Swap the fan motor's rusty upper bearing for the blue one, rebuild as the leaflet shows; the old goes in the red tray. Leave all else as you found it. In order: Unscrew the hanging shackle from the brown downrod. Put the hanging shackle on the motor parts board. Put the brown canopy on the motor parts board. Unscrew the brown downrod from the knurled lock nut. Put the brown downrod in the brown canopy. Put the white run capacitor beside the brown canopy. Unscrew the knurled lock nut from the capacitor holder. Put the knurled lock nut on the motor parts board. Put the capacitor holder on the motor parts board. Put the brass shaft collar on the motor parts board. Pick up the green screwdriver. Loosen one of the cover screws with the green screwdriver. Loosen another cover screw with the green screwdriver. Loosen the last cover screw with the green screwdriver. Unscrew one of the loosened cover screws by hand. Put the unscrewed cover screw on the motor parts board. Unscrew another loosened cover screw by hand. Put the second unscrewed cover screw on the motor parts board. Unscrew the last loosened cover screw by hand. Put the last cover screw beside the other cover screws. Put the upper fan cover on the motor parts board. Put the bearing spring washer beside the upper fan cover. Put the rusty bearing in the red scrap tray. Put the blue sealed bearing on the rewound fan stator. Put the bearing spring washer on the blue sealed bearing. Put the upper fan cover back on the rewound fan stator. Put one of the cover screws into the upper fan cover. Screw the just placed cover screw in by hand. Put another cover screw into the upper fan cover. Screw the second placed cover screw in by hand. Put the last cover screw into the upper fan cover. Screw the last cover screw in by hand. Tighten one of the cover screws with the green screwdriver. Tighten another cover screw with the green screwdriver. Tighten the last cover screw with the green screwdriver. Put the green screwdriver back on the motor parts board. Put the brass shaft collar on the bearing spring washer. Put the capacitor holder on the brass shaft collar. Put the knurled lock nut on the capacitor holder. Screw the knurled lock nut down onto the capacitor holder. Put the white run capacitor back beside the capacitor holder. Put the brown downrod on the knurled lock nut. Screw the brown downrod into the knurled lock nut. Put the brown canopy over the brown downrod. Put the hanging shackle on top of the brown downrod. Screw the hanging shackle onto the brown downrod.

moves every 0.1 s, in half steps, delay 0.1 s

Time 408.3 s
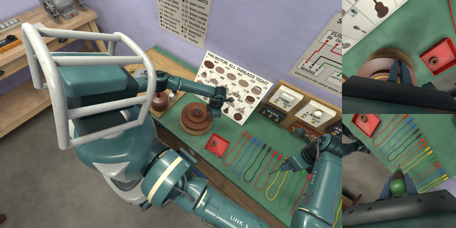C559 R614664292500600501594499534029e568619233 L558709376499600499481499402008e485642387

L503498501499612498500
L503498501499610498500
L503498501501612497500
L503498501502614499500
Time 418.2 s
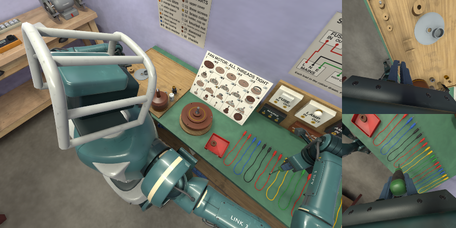C559 R614664292500600501594499534029e568619233 L427690447500600501596500527008e364624407

L568442441
L569452438
L573464437
L577480432498498501500
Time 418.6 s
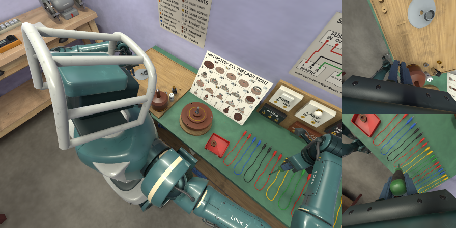C559 R614664292500600501594499534029e568619233 L442679434500600501596500528008e370626412

L581494430e560508545
L582500429500498500500
L581500430
L581502427
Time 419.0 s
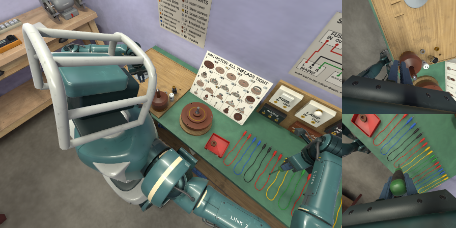C559 R614664292500600501594499534029e568619233 L460678419500600501596500529008e385628422

L580500428
L581500427499498498500
L581500430
L579504431498498501500
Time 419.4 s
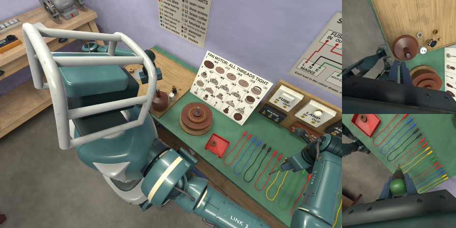C559 R614664292500600501594499534029e568619233 L477678403500600501595500530008e407631429

L579510431
L575524433500498500500
L574536434e600518488
L573544437499498498500
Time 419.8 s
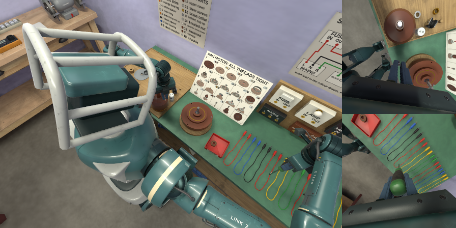C559 R614664292500600501594499534029e568619233 L496684387499600501595500532008e431635428

L574546436
L573546437
L573546437
L573546437501498497500
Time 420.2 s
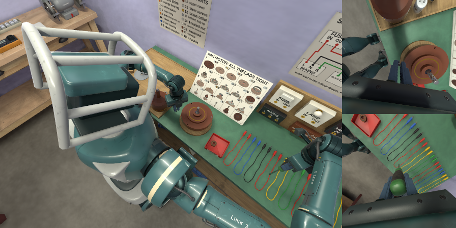C559 R614664292500600501594499534029e568619233 L510693375499600500595501532008e451641421

L569544438
L553532454
L536522470500500500500
L518512486
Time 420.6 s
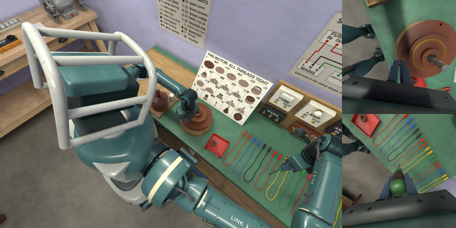C559 R614664292500600501594500534029e568619233 L522701365499600501594500533008e463646411

hold
hold
hold
hold
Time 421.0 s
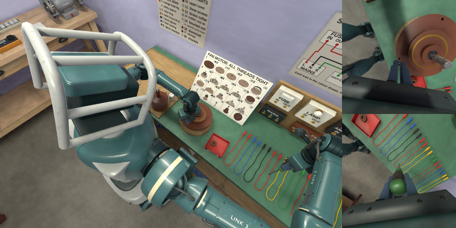C559 R614664292500600501594500534029e568619233 L522701364500600501594500533008e464646411

L501502502
L501504502
L499510503
L497514504
L499516503
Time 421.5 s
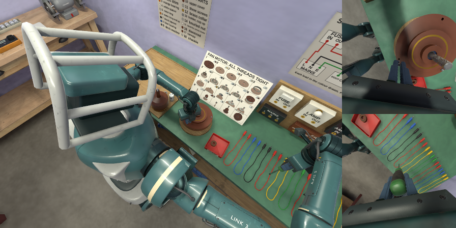C559 R614664292500600501594500534029e568619233 L522703365500600501594500533008e463647411

L499514503
L500510500
L500508500
hold
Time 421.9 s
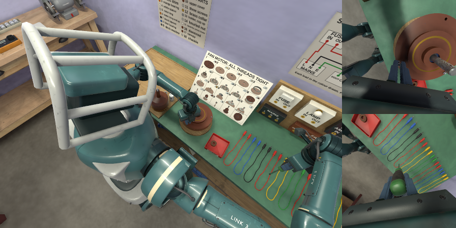C559 R614664292500600501594500534029e568619233 L522705365500600501594500533008e463648411

hold
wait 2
L500502500
L500506500
L500512500
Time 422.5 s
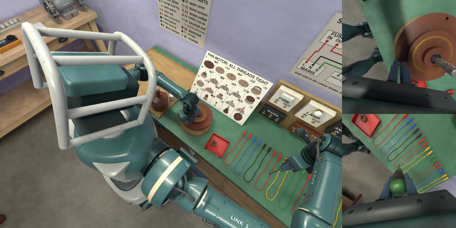C559 R614664292500600501594500534029e568619233 L522706365500600501594500533008e463648411

L499514498
L499512498
L500508500
hold
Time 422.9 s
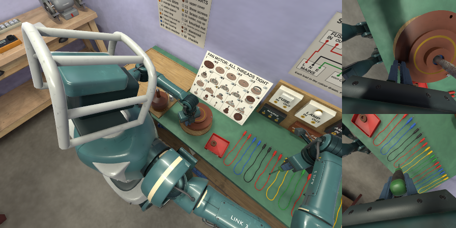C559 R614664292500600501594500534029e568619233 L522708365500600501594500533008e463650410

hold
L501502502500546500500
L501502502500592500500
L501502502500612500500
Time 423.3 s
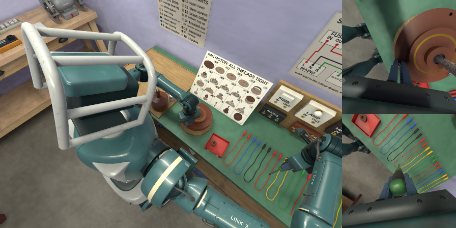C559 R614664292500600501594499534029e568619233 L522708365500600500599500511008e464648411

L501502502500612500500
L501502502500612500500
L501502502500612500500
L501502502500612500500
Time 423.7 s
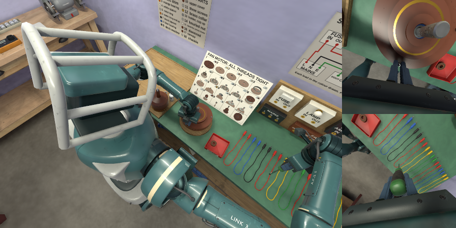C559 R614664292500600501594499534029e568619233 L523708365500600500568500427008e465644411

L501502502500612500500
L501502502500612500500
L501502502500612500500
L501502502502612499500
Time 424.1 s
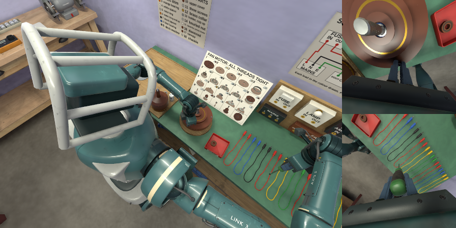C559 R614664292500600501594499534029e568619233 L523708364499600500501500400008e466640411

L501502502501612497500
L501502502500614500500
L501502502500612500500
L501502502500612500500
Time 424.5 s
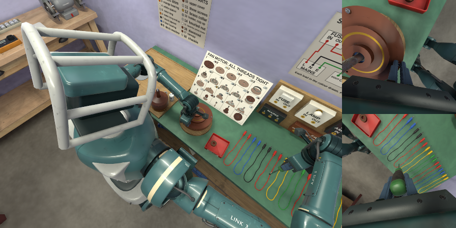C559 R614664292500600501594499534029e568619233 L523708364500600500420500440008e467637411

L501502502500612500500
L501502502500612500500
L501502502500612500500
L501502502502612499500
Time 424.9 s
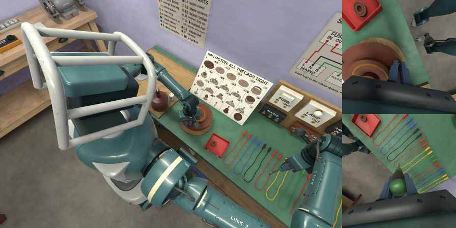C559 R614664292500600501594499534029e568619233 L523709364499600500402499519008e468635411

L501502502501612497500
L501502502500614500500
L501502502500612500500
L501502502500612500500
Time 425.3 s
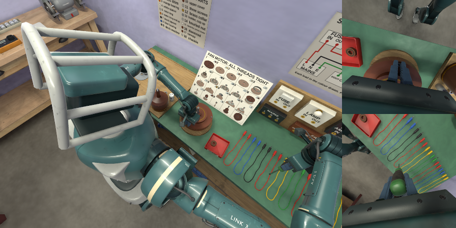C559 R614664292500600501594499534029e568619233 L523709364500600500439500579008e468632411

L501502502500614500500
L501502502500612500500
L501502502500596500509
L501502502500520500500
